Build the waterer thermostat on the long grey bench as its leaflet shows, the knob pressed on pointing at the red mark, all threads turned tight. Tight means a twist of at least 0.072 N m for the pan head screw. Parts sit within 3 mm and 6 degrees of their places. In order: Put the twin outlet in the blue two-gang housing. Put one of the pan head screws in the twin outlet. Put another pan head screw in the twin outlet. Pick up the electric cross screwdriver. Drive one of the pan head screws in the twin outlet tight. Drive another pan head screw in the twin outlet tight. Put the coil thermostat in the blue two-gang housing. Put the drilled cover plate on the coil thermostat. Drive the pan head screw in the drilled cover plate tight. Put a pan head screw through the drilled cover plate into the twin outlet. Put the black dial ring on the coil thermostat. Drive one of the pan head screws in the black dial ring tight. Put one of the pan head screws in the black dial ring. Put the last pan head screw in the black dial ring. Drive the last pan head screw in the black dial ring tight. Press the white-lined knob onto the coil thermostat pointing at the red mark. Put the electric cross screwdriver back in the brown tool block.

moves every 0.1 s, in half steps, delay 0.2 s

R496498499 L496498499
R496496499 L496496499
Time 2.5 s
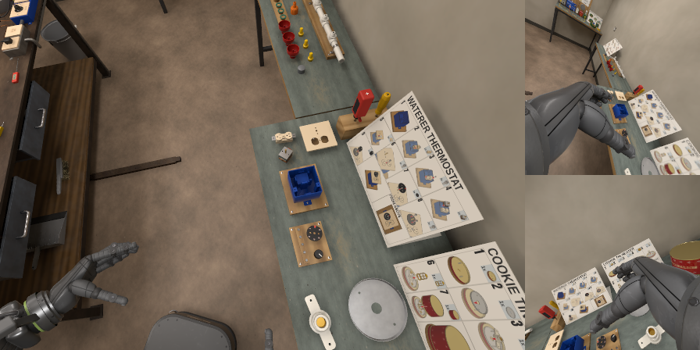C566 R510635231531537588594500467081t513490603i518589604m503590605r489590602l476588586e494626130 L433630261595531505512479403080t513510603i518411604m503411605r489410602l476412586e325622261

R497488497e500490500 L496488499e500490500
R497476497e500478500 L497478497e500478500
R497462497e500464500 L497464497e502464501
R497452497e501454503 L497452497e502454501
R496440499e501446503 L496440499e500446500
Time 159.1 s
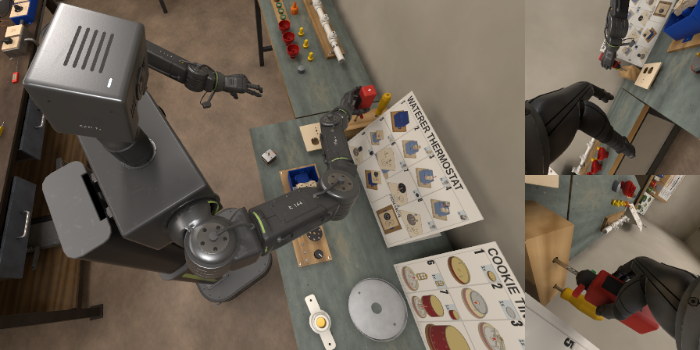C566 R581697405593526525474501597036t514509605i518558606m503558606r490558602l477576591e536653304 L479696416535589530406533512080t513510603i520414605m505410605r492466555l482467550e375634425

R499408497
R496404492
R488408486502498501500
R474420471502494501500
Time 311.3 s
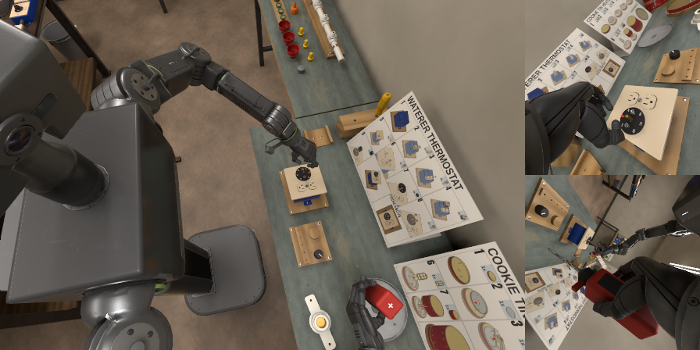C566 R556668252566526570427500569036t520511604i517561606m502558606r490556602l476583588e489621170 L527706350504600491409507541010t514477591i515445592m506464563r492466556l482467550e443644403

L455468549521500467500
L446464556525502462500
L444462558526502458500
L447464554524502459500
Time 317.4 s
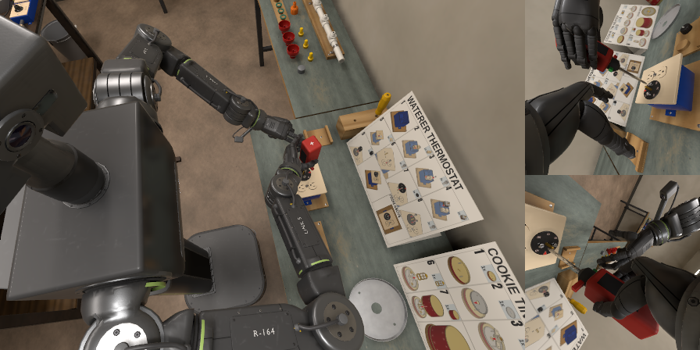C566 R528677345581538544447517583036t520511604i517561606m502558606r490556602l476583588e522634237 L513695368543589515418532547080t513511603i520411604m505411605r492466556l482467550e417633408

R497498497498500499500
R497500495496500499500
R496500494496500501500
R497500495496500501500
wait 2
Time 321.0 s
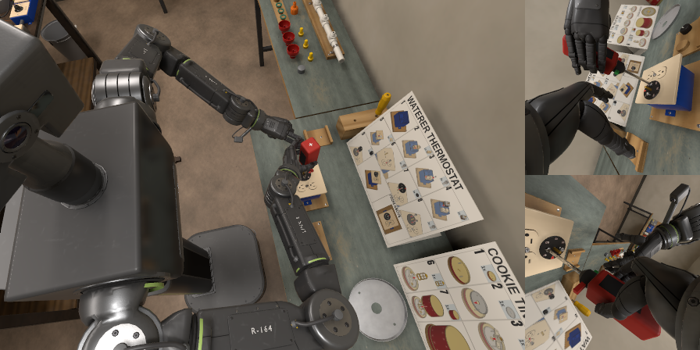C566 R527681345582539543448519583036t517511604i516561606m502558606r490556602l476583588e521636239 L513695368543589515418532547080t513511603i520411604m505411605r492466556l482467550e417633408

R500512494
hold
hold
hold
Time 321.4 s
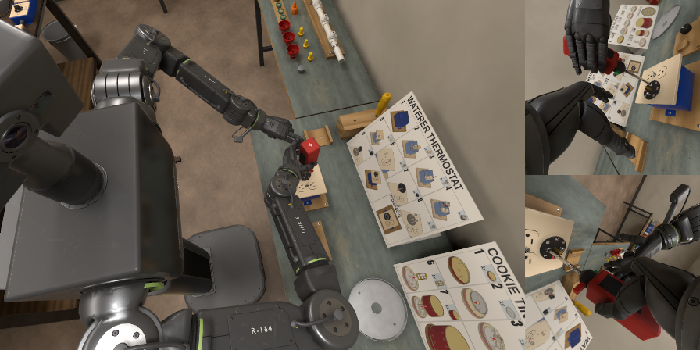C566 R527681345582539543448519583036t517511604i516561606m502558606r490556602l476583588e521636239 L513695368543589515418532547080t513511603i520411604m505411605r492466556l482467550e417633408

hold
hold
hold
hold
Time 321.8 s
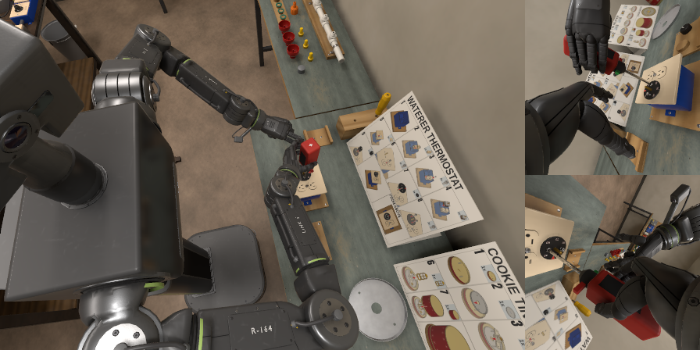C566 R527682345582539543448519583036t517511604i516561606m502558606r490556602l476583588e521636239 L513695368543589515418532547080t513511603i520411604m505411605r492466556l482467550e417633408

R500512494
hold
hold
R498510493497502501500
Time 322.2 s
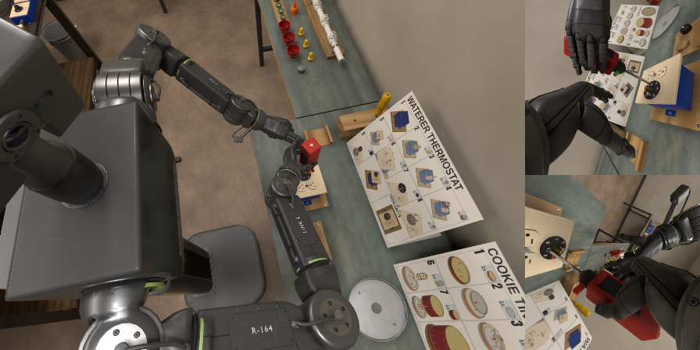C566 R528682345581539543447519583036t516510604i516560606m502558606r490556602l476583588e521636239 L513695368543589515418532547080t513511603i520411604m505411605r492466556l482467550e417633408

R500510494
Rm501491498
hold
hold
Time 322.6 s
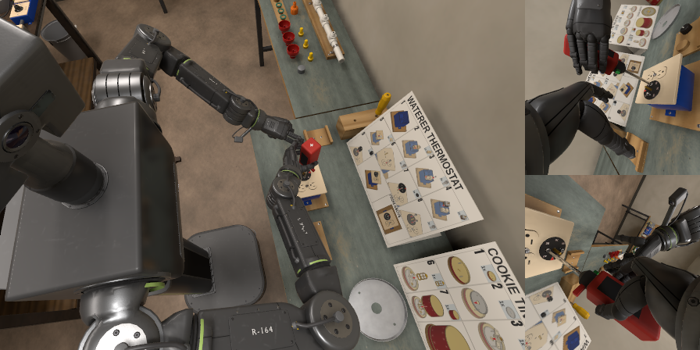C566 R527682345580539545445519581037t515510604i516560606m501558605r490556602l476583588e521636238 L513695368543589515418532547080t513511603i520411604m505411605r492466556l482467550e417633408

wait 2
R500504494496502499500
R501500492496496499500
R501496492497490501500
R501492492497488501500
R501488492498486499500
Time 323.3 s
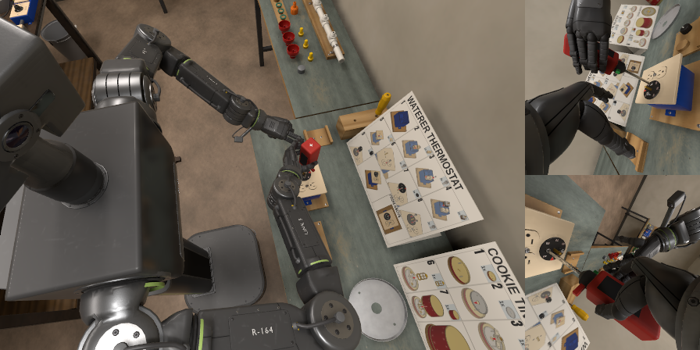C566 R527682345579539547443519580037t516510604i516560606m501558605r490556602l476583588e522635238 L513695368543589514418532547080t513511603i520411604m505411605r492466556l482467550e417633408

R500484494498486499500
hold
hold
hold
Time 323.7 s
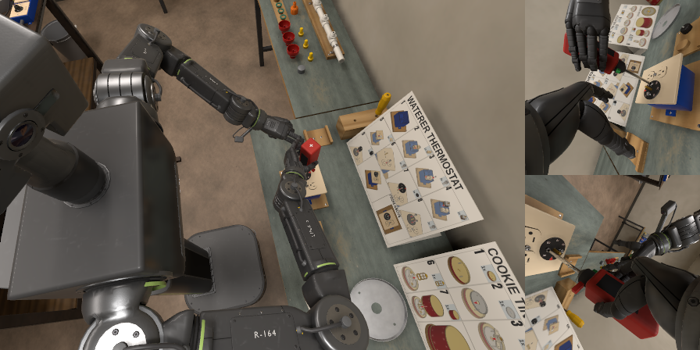C566 R527681345574540554436519574036t519511604i517561606m502559606r490557602l476583588e523631236 L513695368543589514418532547080t513511603i520411604m505411605r492466556l482467550e417633408

R497490497501500498500t497526493
Ri500488498m501491498
Ri500489498
hold
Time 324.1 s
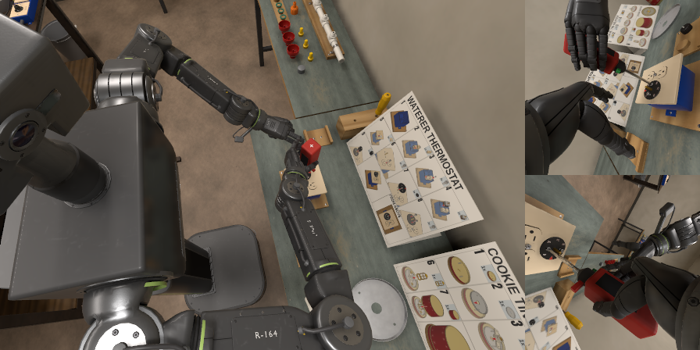C566 R528680345574540555435520573036t520512604i517561606m502559606r490557602l476583588e524630236 L513695368543589514418532547080t513511603i520411604m505411605r492466556l482467550e417633408

R497492497500498500500t496525494
R497492497500494500500
R497492495500488500500
R496492494500484500500
R496490494500482500500
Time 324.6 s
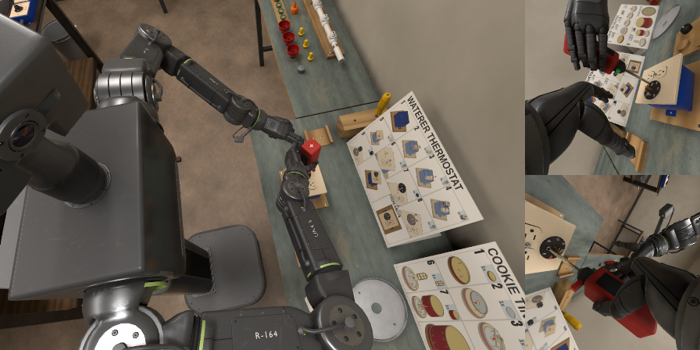C566 R528680345573540556433520572036t521512604i518562606m503559606r490557602l476583588e524629236 L513695368543589515418532547080t513511603i520411604m505411605r492466556l482467550e417633408

R496490494500482500500
R496498494500486500500
hold
hold
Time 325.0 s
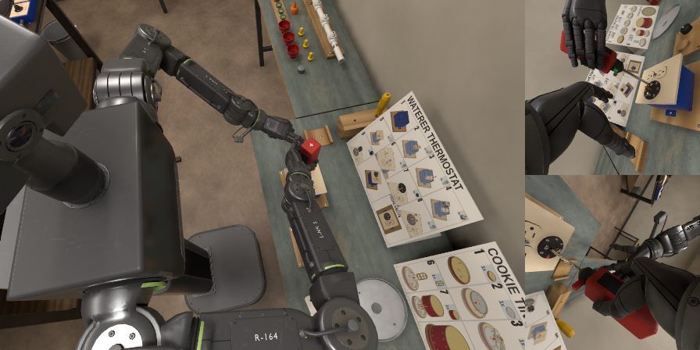C566 R527679345567540563427520565036t521513604i518562606m503559607r490556602l476583588e525626235 L513695368543589515418532547080t513511603i520411604m505411605r492466556l482467550e417633408

hold
hold
hold
hold
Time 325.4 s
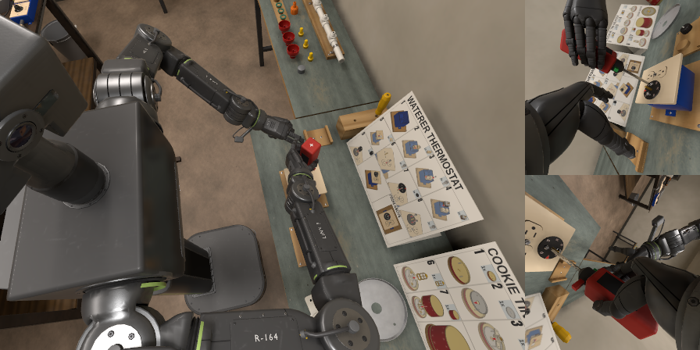C566 R527679345565540565425520563036t521513604i518562606m502559607r490556602l476583588e525625235 L513695368543589514418532547080t513511603i520411604m505411605r492466556l482467550e417633408

R499494497
R499492497
R499484497
R497476497
R498470499
R497468503500502500500
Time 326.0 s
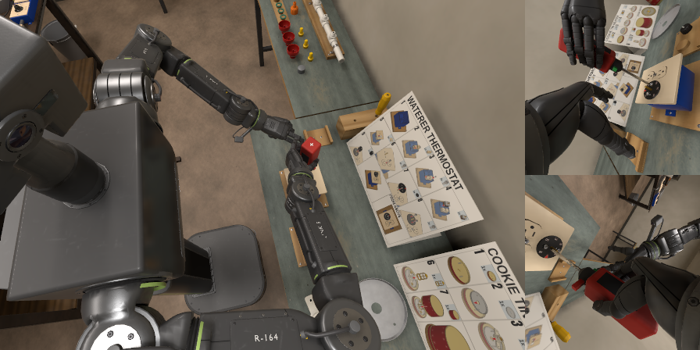C566 R527678345565540565425520563036t521513604i518562606m502559607r490556602l476583588e525624235 L513695368543589515418532547080t513511603i520411604m505411605r492466556l482467550e417633408

R494474511500512500500
R492480518500526500500
R491488527500538500500
R490492530500542500500
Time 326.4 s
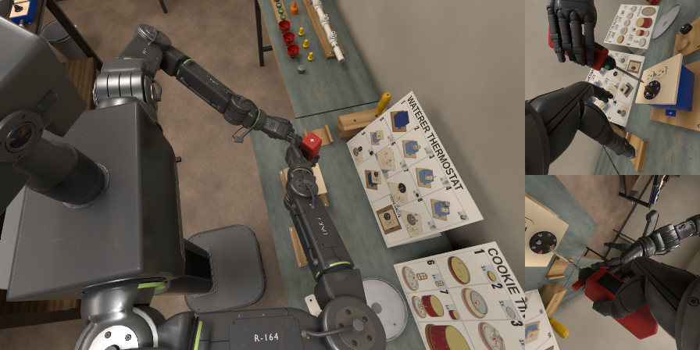C566 R527674346567540563427520565036t521513604i518562606m502559607r490556602l476583588e526621236 L513695368543589515418532547080t513511603i520411604m505411605r492466556l482467550e417633408

R489500528500538500500e486534550
R491504520503530499500e486530544
R493512510503520499500e488524530
R497516503e491522516
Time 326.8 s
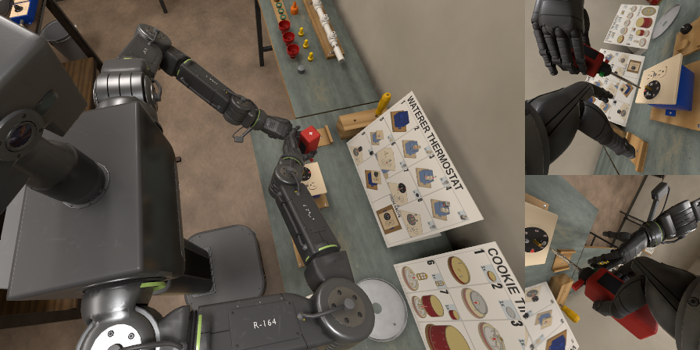C566 R527673350578540547442520579036t521513604i518562606m502559607r490556602l476583588e525625243 L513695368543589515418532547080t513511603i520411604m505411605r492466556l482467550e417633408

R496516499500504500500e493516508
R497512497
hold
hold
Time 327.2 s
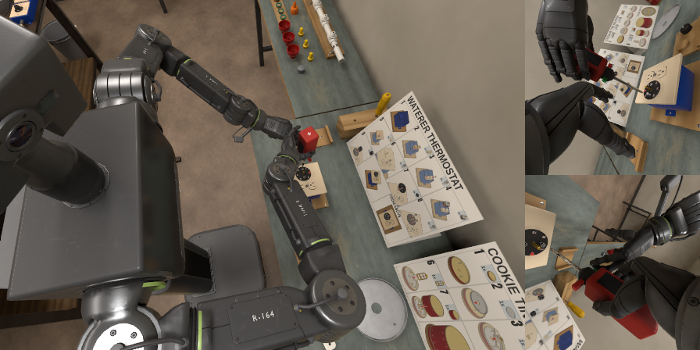C566 R526676351582539542447520583036t521513604i518562606m502559607r490556602l476583588e523629246 L513695368543589515418532547080t513511603i520411604m505411605r492466556l482467550e417633408

hold
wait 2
R499500496498500499500
R501502496496500499500
hold
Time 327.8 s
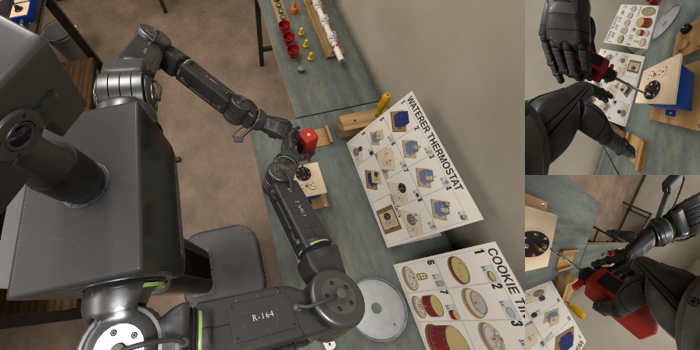C566 R526677352581540542447520583036t521513604i518562606m502559607r490556602l476583588e523630246 L513695368543589515418532547080t513511603i520411604m505411605r492466556l482467550e417633408

R499502497
hold
hold
hold
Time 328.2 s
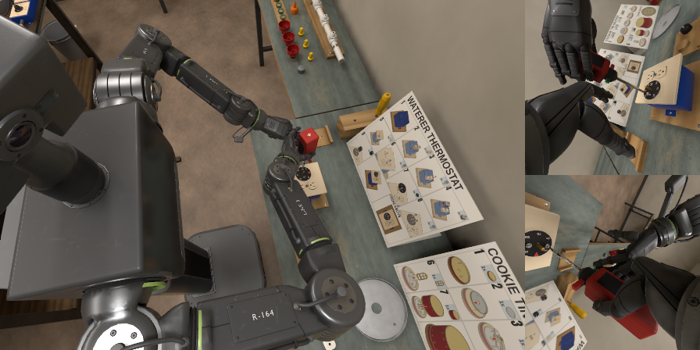C566 R527677351582540542447521582036t521513604i518562606m502559607r490556602l476583588e523629247 L513695368543589515418532547080t513511603i520411604m505411605r492466556l482467550e417633408

R497500497497500501500
R495502496
R495504496
R497506497
R497506497
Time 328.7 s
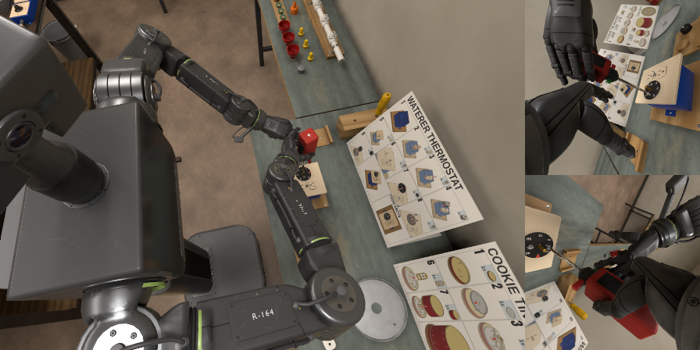C566 R526678351581541541447522582036t521513604i518562606m502559607r490556602l476583588e523629247 L513695368543589515418532547080t513511603i520411604m505411605r492466556l482467550e417633408

R497506497
R497508497
R499512497
R499514497
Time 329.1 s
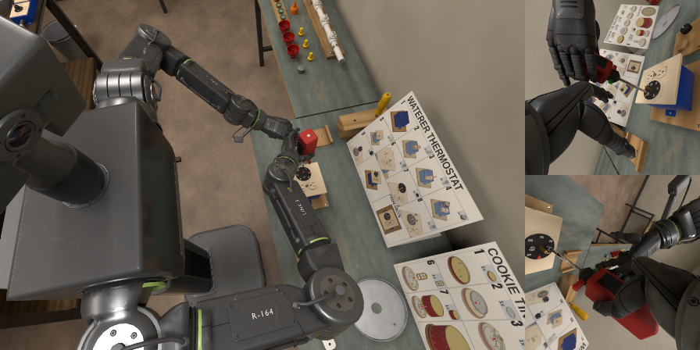C566 R526679351581541541447522582036t521512604i517562606m502559607r490556602l476583588e523630247 L513695368543589515418532547080t513511603i520411604m505411605r492466556l482467550e417633408

R499516496
R499518496
R502520494
hold
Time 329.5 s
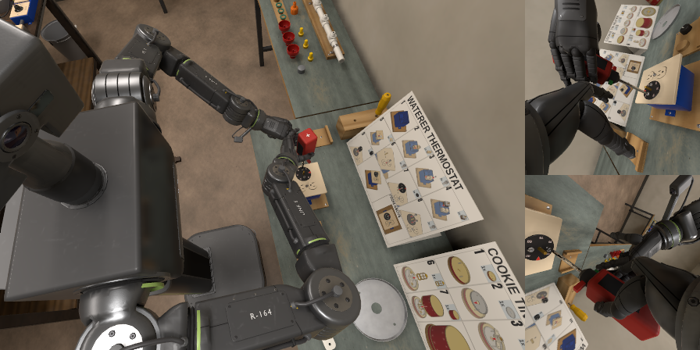C566 R526680352581540542447522582036t518512604i516562606m502559606r490556602l476583588e522631247 L513695368543589515418532547080t513511603i520411604m505411605r492466556l482467550e417633408

hold
hold
R502514494
hold
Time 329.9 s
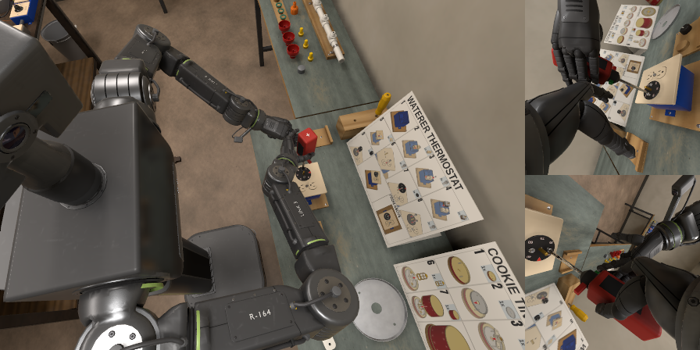C566 R526680352581540542447521582036t516511604i516561606m502559606r489557602l476583588e522632247 L513695368543589515418532547080t513511603i520411604m505411605r492466556l482467550e417633408

R500514494
hold
hold
hold
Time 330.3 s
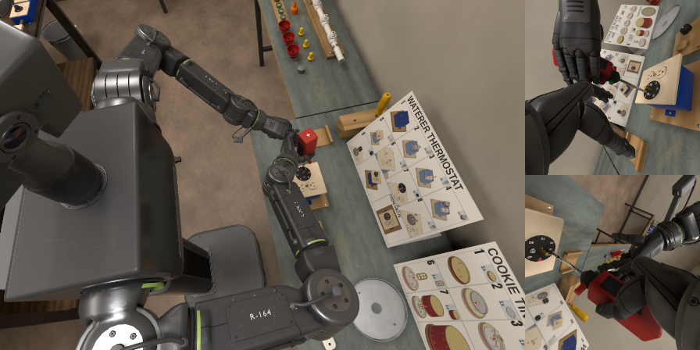C566 R526681352581540542447521582037t515511604i516561606m502559607r489557602l476583588e522632247 L513695368543589515418532547080t513511603i520411604m505411605r492466556l482467550e417633408

hold
hold
R502512494
hold
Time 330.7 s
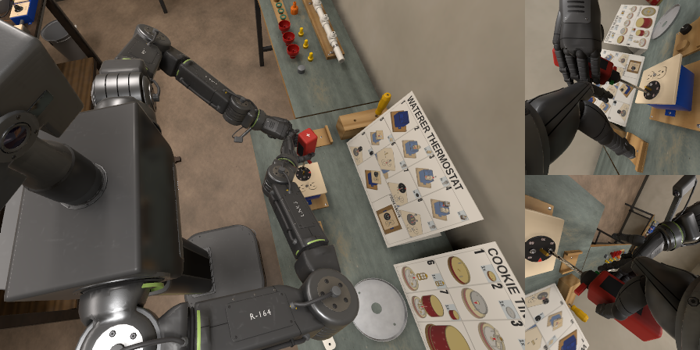C566 R526681352581540542447521582037t515511604i516561606m502559607r490557602l476583588e522632247 L513695368543589515418532547080t513511603i520411604m505411605r492466556l482467550e417633408

hold
hold
R499512496
hold
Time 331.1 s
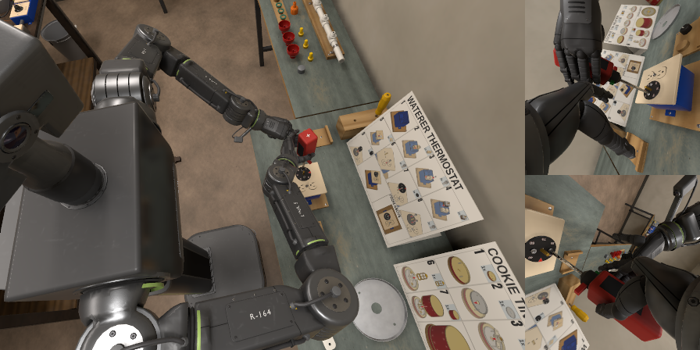C566 R526681352581540542447521582037t515511604i516561606m502559607r490556602l476583588e522632247 L513695368543589515418532547080t513511603i520411604m505411605r492466556l482467550e417633408

hold
hold
hold
hold
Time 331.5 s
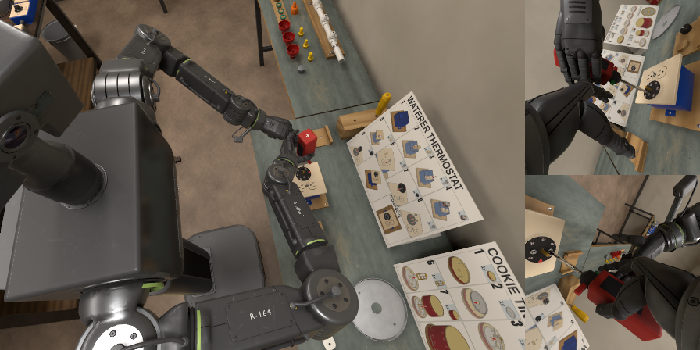C566 R526681352581540542447521582037t515511604i516561606m502559607r490556602l476583588e522632247 L513695368543589515418532547080t513511603i520411604m505411605r492466556l482467550e417633408

R502512494
hold
hold
hold
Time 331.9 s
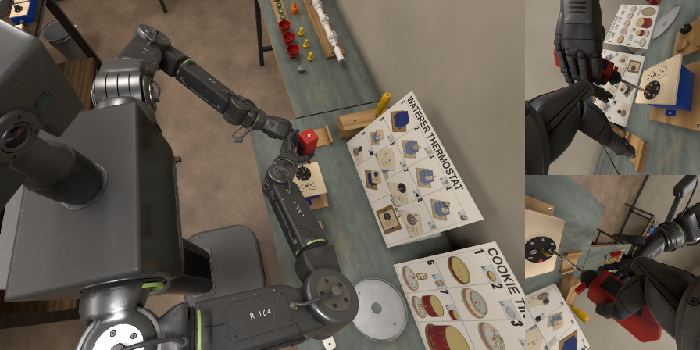C566 R526682351581541542447522582037t516511604i517561606m502559607r490557602l476583588e522632247 L513695368543589515418532547080t513511603i520411604m505411605r492466556l482467550e417633408

hold
hold
hold
hold
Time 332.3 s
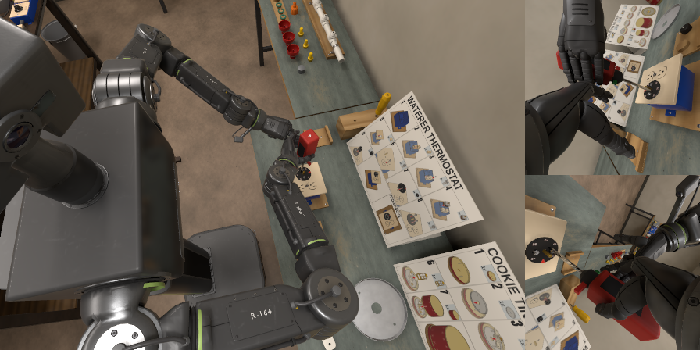C566 R526682351581541542447522582037t516511604i517561606m502559607r490557602l476583588e522633247 L513695368543589515418532547080t513511603i520411604m505411605r492466556l482467550e417633408

hold
hold
hold
hold
